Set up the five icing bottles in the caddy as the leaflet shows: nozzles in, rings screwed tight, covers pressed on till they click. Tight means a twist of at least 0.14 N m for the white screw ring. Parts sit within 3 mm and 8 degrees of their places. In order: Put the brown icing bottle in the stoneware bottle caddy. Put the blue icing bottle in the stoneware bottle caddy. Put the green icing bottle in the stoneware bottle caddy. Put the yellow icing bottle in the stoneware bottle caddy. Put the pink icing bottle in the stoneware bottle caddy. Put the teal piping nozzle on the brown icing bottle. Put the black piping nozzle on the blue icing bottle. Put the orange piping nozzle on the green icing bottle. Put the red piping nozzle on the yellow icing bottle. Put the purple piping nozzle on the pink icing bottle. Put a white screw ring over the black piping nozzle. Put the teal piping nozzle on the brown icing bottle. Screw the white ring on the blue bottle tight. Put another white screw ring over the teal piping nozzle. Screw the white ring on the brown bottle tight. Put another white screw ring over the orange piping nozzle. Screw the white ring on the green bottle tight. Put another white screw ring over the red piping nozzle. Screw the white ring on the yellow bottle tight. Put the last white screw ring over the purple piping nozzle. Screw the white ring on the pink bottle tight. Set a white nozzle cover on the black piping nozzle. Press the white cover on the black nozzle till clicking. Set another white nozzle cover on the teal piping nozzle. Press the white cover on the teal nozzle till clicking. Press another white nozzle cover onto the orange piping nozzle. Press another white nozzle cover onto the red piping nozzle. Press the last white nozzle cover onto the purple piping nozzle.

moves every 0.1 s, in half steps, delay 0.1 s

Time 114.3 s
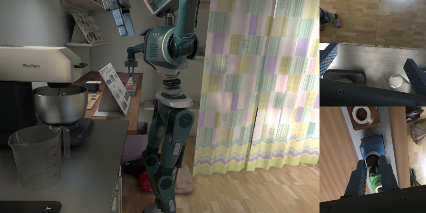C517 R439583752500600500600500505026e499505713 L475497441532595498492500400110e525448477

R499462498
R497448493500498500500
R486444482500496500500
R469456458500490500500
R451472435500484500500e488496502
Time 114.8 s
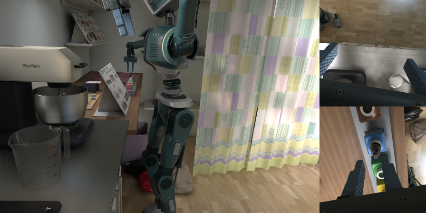C517 R437572750499600500600501507028e500502712 L475497441532595498492500400110e525448477

R438488419500482500500e478504504
R433498417500482500500
R433506415499480498500
R434510414499480498500
R434512414500480500500
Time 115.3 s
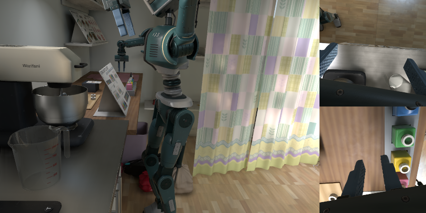C517 R420570729500600500597500524028e493501713 L475497441532595498492500400110e525448477

R434514414499480503505e445514502
R434516414498480501500
R434516412500480500500
R434518414500482500500
R434518414500482500500
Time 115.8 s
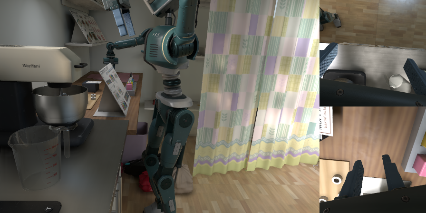C517 R402574706500600500591500541033e477503713 L475497441532595498492500400110e525448477

R434520414500480500500
R432522415500480500500
R433522417498482501500
R435522416498482501500
R435522416501480502500
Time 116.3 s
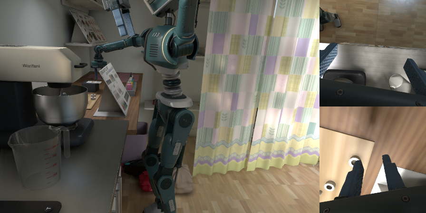C517 R385580684500600500583500556033e455507708 L475497441532595498492500400110e525448477

R434522414501480502500
R434522414501480502500e421514447
R434524414500480500500
R433522417500480500500
R435526416500482500500
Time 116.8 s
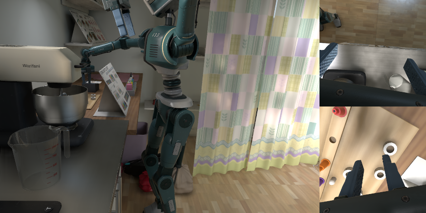C517 R367586661500600500572500570033e434511695 L475497441532595498492500400110e524448477

R437526420499482503500
R439524421499482503500
R448520432501484502500
R457516444501488502500
R468512463500492500500
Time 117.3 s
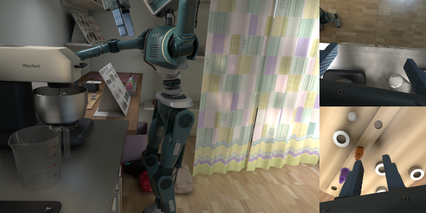C517 R351592642500600500560500580033e418517674 L475497441532595498492500400110e524448477

R481508478500494500500
R492504490
hold
R500500500
hold
R500502500
R498514501
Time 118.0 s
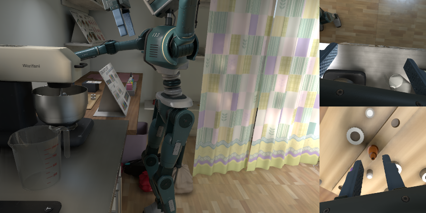C517 R348594637500600500557500582033e414519666 L475497441532595498492500400110e524448477

R501530502
R500544500
R500550500
R500542500
R500528500
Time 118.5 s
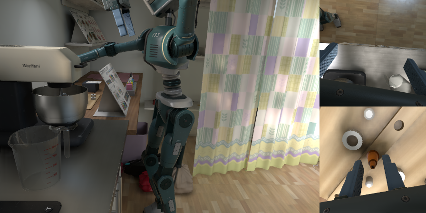C517 R348602637500600500557500582033e414523663 L475497441532595498492500400110e524448477

R500512500
R500504500
hold
R500500500500500500476
hold
